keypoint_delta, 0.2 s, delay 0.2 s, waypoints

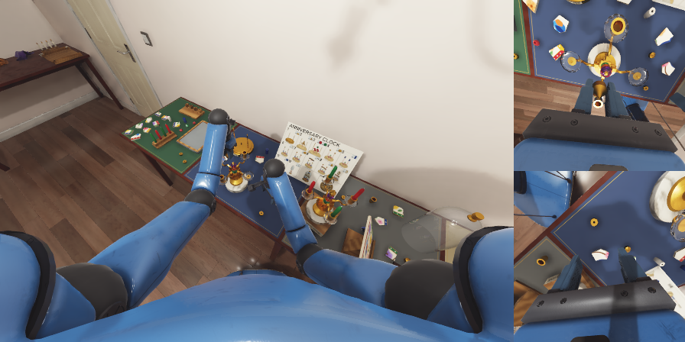R 58 719 375, -1 100 5, -51 -5 86, 67. L -140 632 552, 1 100 8, 85 4 -53, 25. Base. Head -1 54. Camera 1681, 0 81 58, 100 0 0

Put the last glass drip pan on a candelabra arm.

R521514468512500511484500489 L515534502497499492499501476 B500500500
